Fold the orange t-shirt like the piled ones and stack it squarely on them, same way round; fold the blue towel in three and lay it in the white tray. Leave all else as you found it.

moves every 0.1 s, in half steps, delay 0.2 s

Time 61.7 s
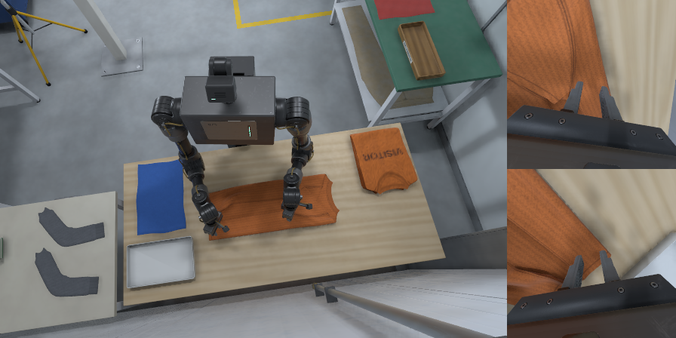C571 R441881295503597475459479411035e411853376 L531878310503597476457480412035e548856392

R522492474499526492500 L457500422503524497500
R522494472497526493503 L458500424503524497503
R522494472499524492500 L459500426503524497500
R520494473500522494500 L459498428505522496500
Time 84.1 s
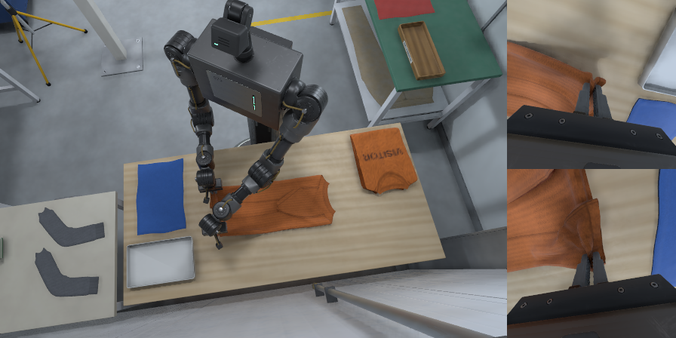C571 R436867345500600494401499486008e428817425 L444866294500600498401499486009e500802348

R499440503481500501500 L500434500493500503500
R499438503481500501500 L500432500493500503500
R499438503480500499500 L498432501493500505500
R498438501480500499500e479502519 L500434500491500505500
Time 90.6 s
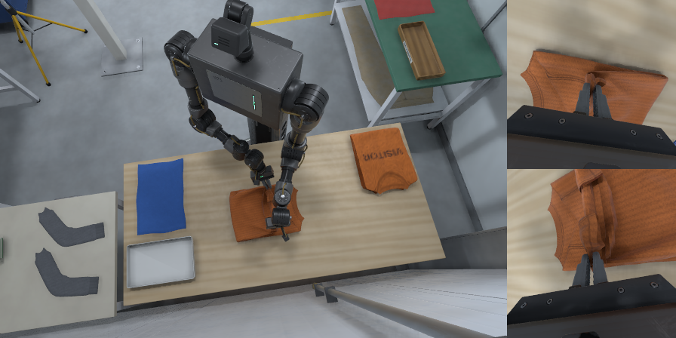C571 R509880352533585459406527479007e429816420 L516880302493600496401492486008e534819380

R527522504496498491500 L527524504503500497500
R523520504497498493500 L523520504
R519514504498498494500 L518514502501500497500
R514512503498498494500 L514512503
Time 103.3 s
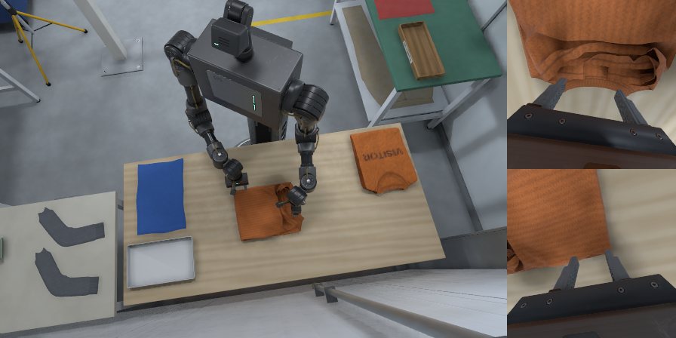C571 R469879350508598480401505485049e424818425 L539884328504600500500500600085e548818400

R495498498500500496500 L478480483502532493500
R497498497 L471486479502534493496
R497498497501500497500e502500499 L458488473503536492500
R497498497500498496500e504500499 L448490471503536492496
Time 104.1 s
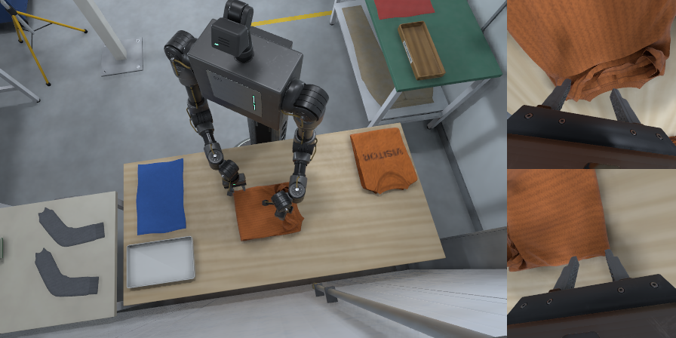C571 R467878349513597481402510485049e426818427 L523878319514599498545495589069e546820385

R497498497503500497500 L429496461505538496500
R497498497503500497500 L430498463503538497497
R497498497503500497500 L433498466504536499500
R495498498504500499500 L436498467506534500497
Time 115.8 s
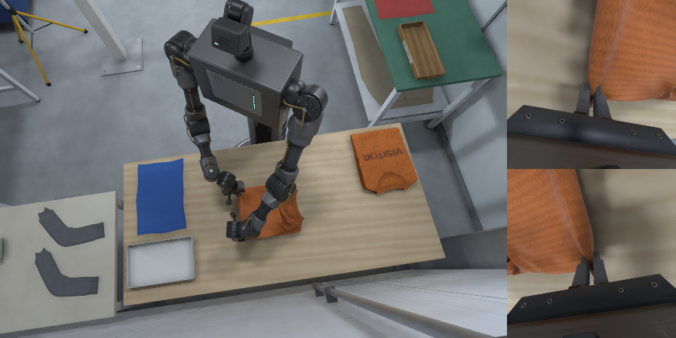C571 R467888346518598494403517485008e424813411 L477888293518598502597482514008e518800332

hold
R501498502497500499500 L500498500499500503500
R500496500 L500496500498500505500
R500492500494500500500 L500494500497500508500
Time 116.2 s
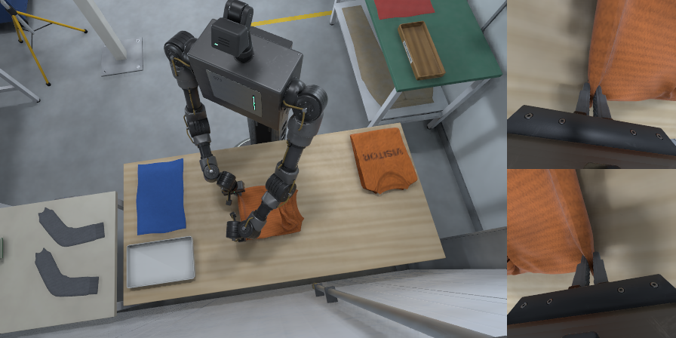C571 R467888346518598494403517485008e424814411 L477888293517598502597482514008e519801332

R502490499492500501500 L498490501494500511500
R501488502488502502500 L498488501489502517500
R501486502485502501500 L498488501484502521500
R500484500482502503500 L502486499483502524500
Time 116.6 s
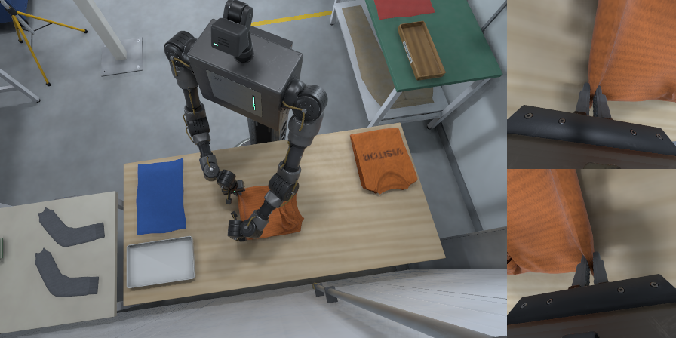C571 R467887346518598490403517485008e422815414 L476887293511599499598489514008e525804335

R500484500482502503500 L500484500481500524500
R500482500482502503500 L500482500481500524500
R500480500482502503500 L500480500481502524500
R500478500482502505500 L500476500481502522500
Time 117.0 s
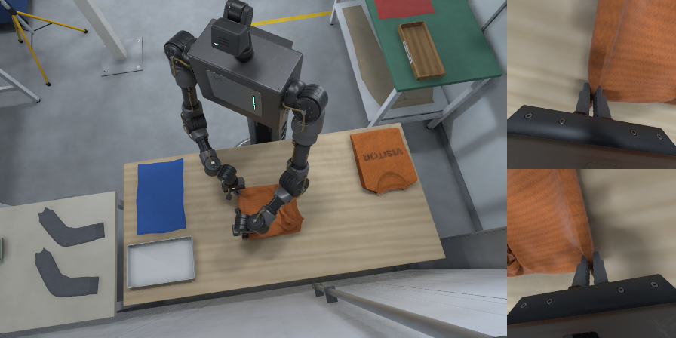C571 R467883346516596478402513485008e416816419 L477884293496599487599506514008e538809340

R500474500485502506500 L499474498480502521500
R500472500486502508500 L499472498480500516500
R500470500488502509500 L499470498481500512500
R499466498489502511500 L499466498482498505500
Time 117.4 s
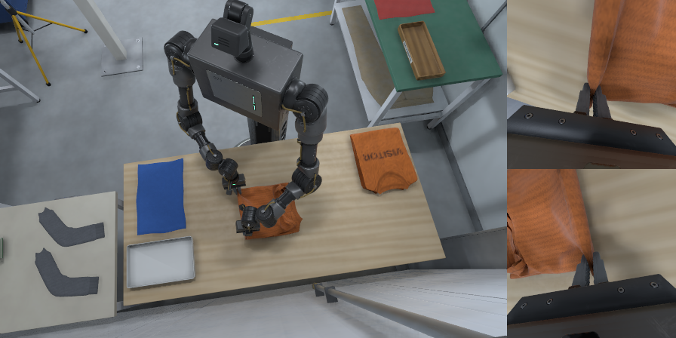C571 R467879346513594467401508485008e410815421 L477879293482595474597522511008e551810343

R499462498492502512500 L499464498483498500500
R499460498494502513500 L499462496484498498500
R497462499497504514500 L499462496486498497500
R499462496499504515500 L499460496487496494500
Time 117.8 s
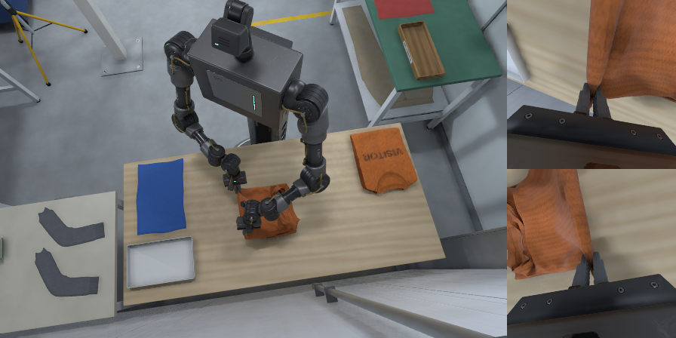C571 R467872345505592461401500486008e407814418 L476872293479591463596525509008e557809342

R499460496502504516500 L499462496488496490500
R499460498501502515500 L499462496491496486500
R497462497501502515500 L498462494492494486500
R494462496503502514500 L496460495493494488500
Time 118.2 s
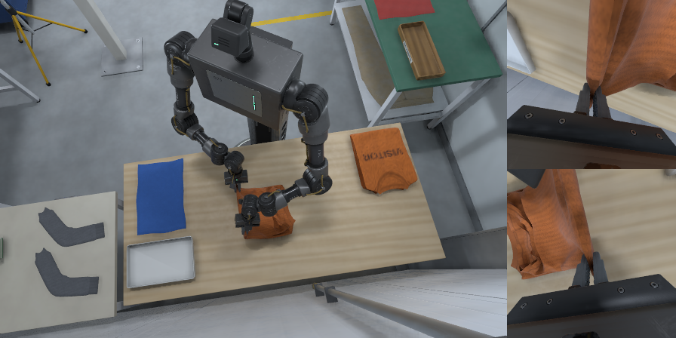C571 R467864345495592461401490488008e409813415 L476864292485588455597521509008e557807340

R493460494503502514500 L494462496493494488500
R489460494502502512500 L493460494496494489500
R486458492502500512500 L493458492498494488500
R484458491502500510500 L490458491499494492500
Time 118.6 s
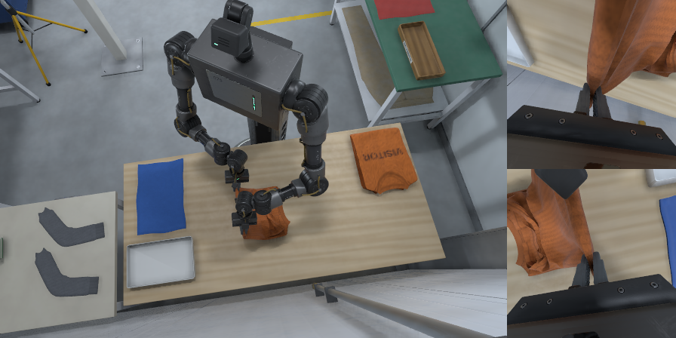C571 R465857344487592462402481489008e413813412 L475857291494587451598514512008e551808339

R481456490501498508500 L488456492
R479456489498496505500 L488456490502496499500
R478456487497496503500 L488456490503496503500
R479460489497496503500 L488460490504494505500
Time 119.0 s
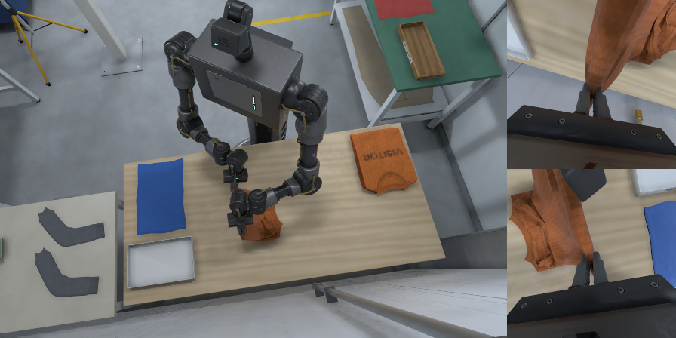C571 R462848342482591463404476488008e415813412 L473848290499587451598509515008e544810342

R480462488496496501500 L490462491503496507500
R484470491496496501500 L491470493503498507500
R486476492496496500500 L493476494503498507500
R492484497 L496484495502498506500
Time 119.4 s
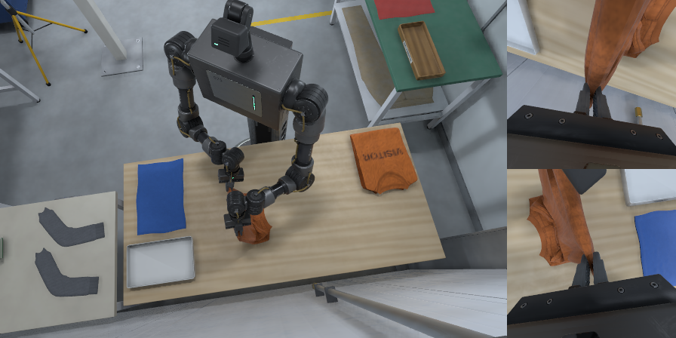C571 R458840339482590461404475485008e414813412 L471840288497589454598513518008e538812347

R495490498496498501500 L499490496501498504500
R497496499
L500498500
hold
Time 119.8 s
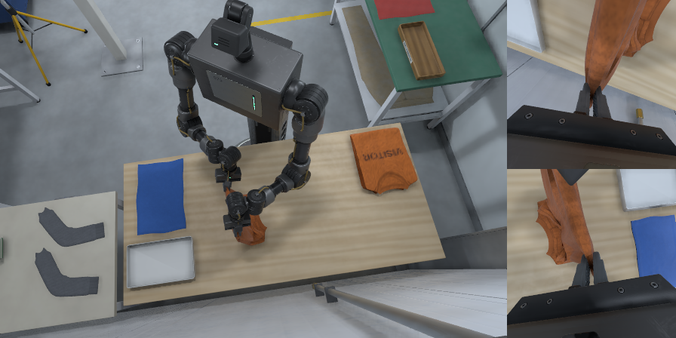C571 R456838339482589458405474484008e413813412 L470838287494589455597516519008e535813349

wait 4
R500498500
hold
hold
Re489496498
Re483494494 L500498500
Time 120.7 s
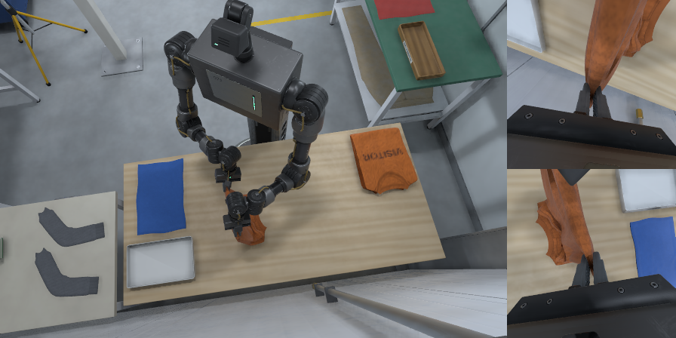C571 R456838338482589458405474484008e413813412 L470838287494589455597516519008e535813349

R498496501e480494493 L497496499501500502500
R496492500499498498500e484496498 L497492497
R492488497497498499500 L497488497501500504500
R490484495496496500500 L496482495503498507500
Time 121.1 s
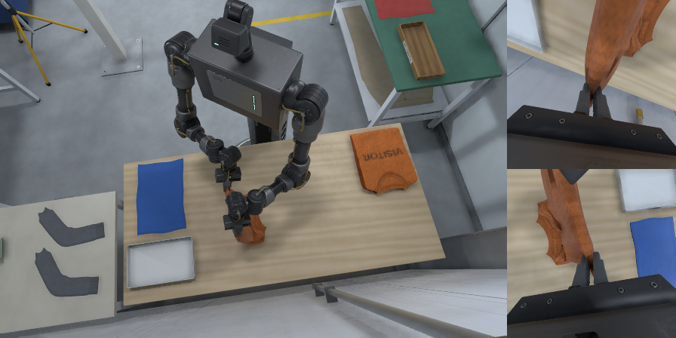C571 R456837338483589458405474484008e411812411 L470837287494589456597516519008e535813349

R488478492496496500500 L492478495504498509500
R483472489496494500500 L491472493502496512500
R478464487493494498500 L488466490503496514500
R473460485490492502500 L489460487504496516500
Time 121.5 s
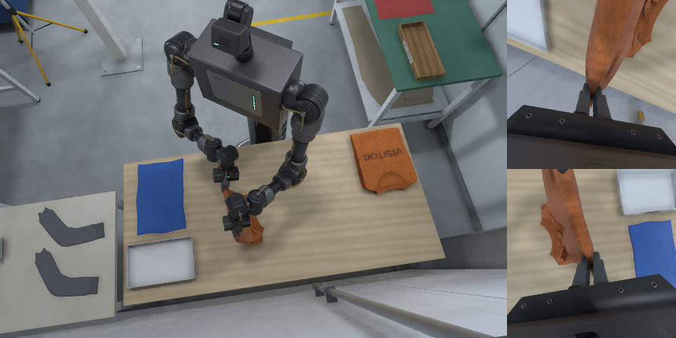C571 R454834337485588456405475482008e409812412 L469834286490590458596521520008e530813352

R469454482490490502500 L483454485503496518500
R464450478489490504500 L481450484501494519500
R462448474489490504500 L479450480500494517500
R460448473488490509500 L481450479498494516500
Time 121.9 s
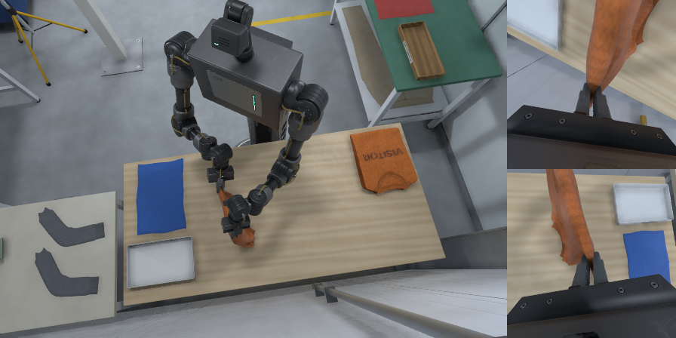C571 R449826334487586450406473478008e408812413 L466826283480589460592531524008e520813356

R460450473490492512500 L479450480496492517500
R458452473491492514500 L480452482495490515500
R457454472491492516500 L479454480494490513500
R457456472491492516500 L479456480494490513500
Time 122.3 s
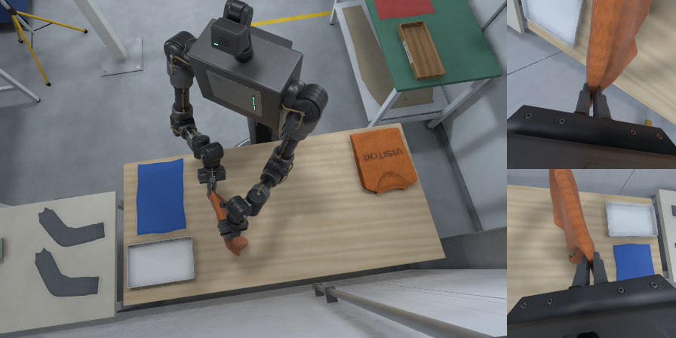C571 R441816328485581443410466474008e405810410 L462816280472586457587542528008e514810355

R456458470492492518500 L478458483494490513500
R456460470495492519500 L478460483494490513500
R456462470496492519500 L478462483496488512500
R456462470496492519500 L480462482499488513500
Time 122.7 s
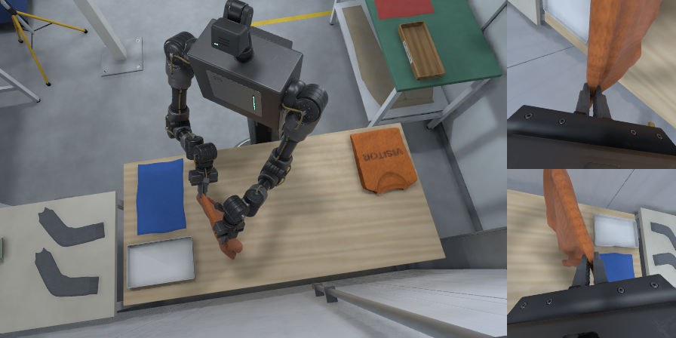C571 R432807322480576438416454471008e400807405 L458807276468582452581550532008e512808351

R456464470497492520500 L481464484501488515500
R454466470499492520500 L479466484504488516500
R456468470499490520500 L480470486506488515500
R459470471500490517500 L480470488507490512500
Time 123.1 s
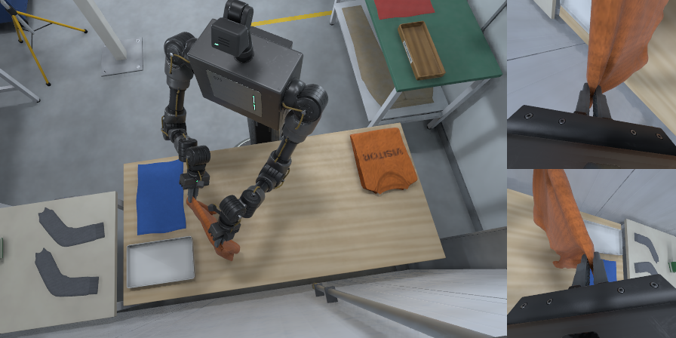C571 R423800316474572436424443468008e397804401 L454800272465579449573557538008e509805347

R461474472499492515500 L483474489506490510500
R465478475501494515500 L486478491505492509500
R471482479502496512500 L488482492504492509500
R476486483502496510500 L490486495503494507500
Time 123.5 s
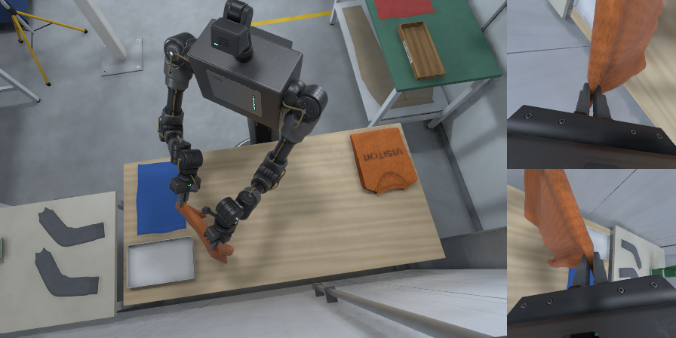C571 R415795310470569434433436463008e395801398 L450795270462578450565561545008e504802344

R482488487501496508500 L492490497502494506500
R486492491501496508500 L493492498500494504500
R492496495502498506500
R497498497501500504500
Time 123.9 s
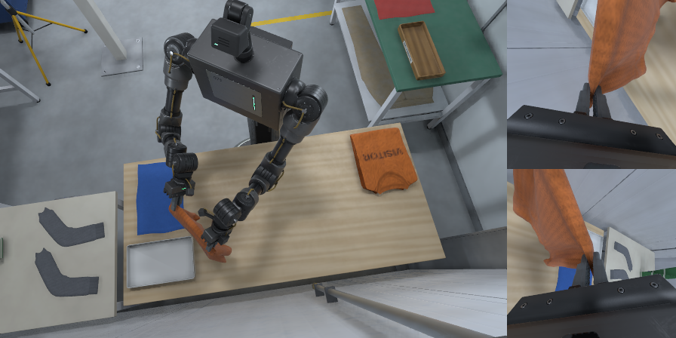C571 R411792307467568434439432460008e394799396 L448792269460577450560563549008e503801343

hold
hold
hold
hold
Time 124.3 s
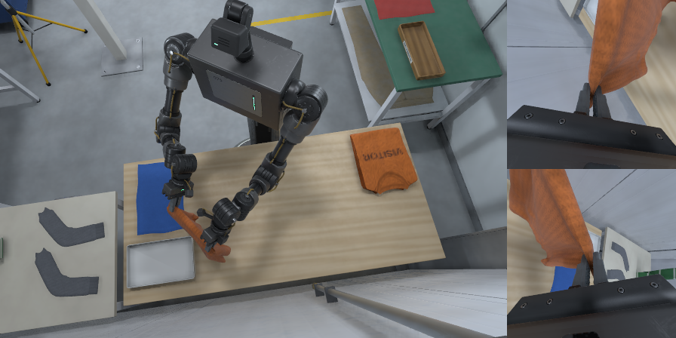C571 R410792306466568435440431459008e394799395 L448792269460577449559563550008e504801343

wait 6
B499500498
B496500489
B491500474
R498498505 L498496505 B485501458
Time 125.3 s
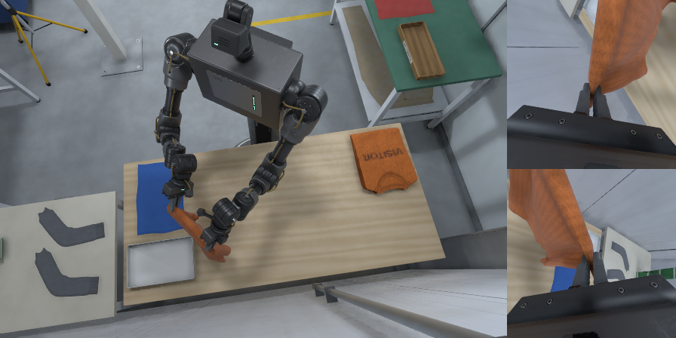C571 R409792307465568435440431460008e394799397 L446792269460577450560563549008e503801343

R495496510 B480501445
L495494508 B477501436
B475502431
B474502429
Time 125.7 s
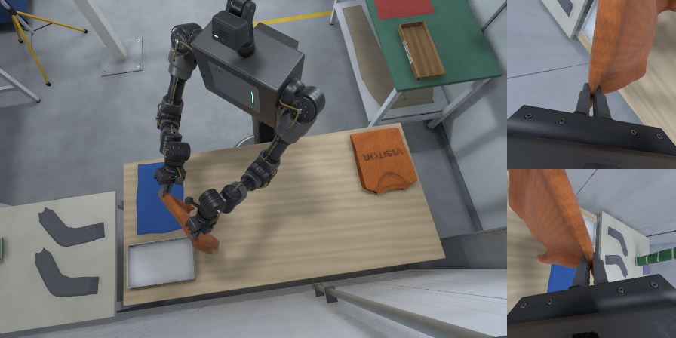C571 R395792329456568441434431470008e394799419 L426792285453577457567563539008e494801349

B475501434
L504500499 B479501443
B483501452
B488501466
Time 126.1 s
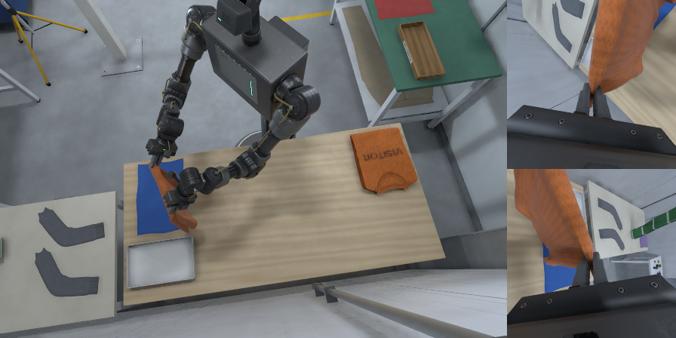C571 R383792359445568451430431483008e400799448 L404792311445577466573563525008e483801359

L500502496 B493500483
R500502494 L502502493 B495500496
L503502492 B491500501
B481500501
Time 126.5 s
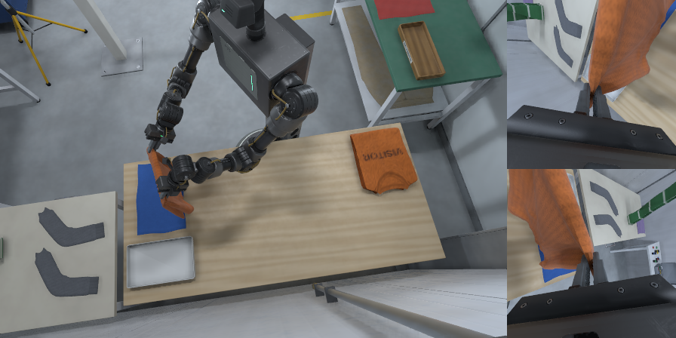C571 R380792370442568455429431488008e403799457 L399792320443577470575563521008e481801363

R506494504 B471500500
B462500500
B454500501
B447500501
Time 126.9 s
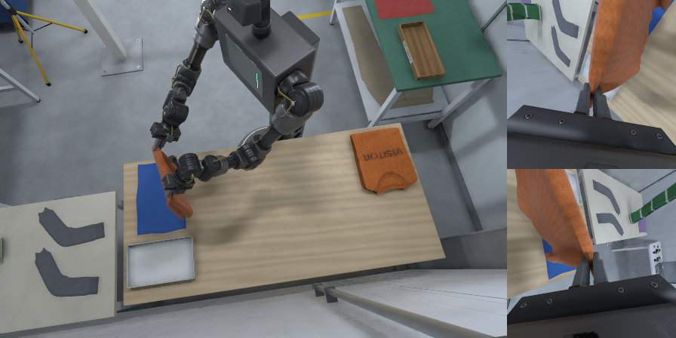C571 R389792376442568455429431487008e412799464 L408792326443577470575563521008e490801370

B441500501
R502500499 B436500500
B433500500
B431500500
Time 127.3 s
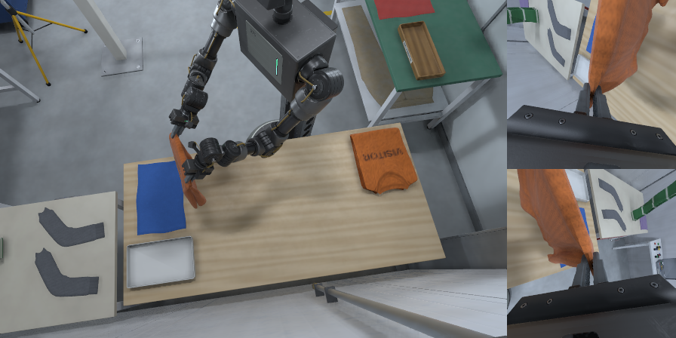C571 R409792390442568455429431487008e432799479 L428792340443577470575563521008e510801385

B430500501
B431500501
B433500501
B437500500
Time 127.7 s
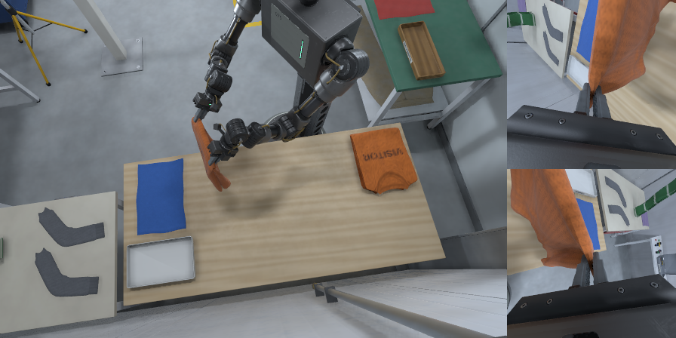C571 R433792409442568454429431487008e455799497 L452792359443577470574563521008e533801404

B443500500
B449500500
B456500500
B464500500
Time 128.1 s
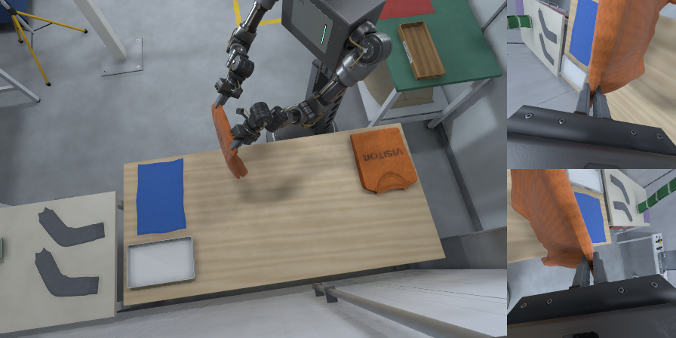C571 R453792425442568454429431487008e475799512 L472792375443576470574564521008e553801419

B474500501
B483500501
B492500500
B499500503
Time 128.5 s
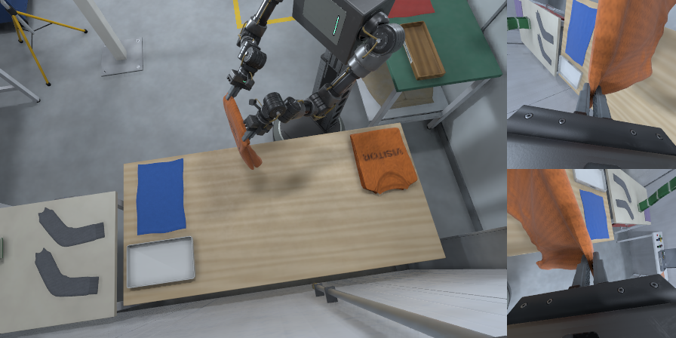C571 R463792432442568454429431487008e485799520 L482792382443576470574564521008e563801427

B501500509
B500500517
B500500526
R506496500 B500500534
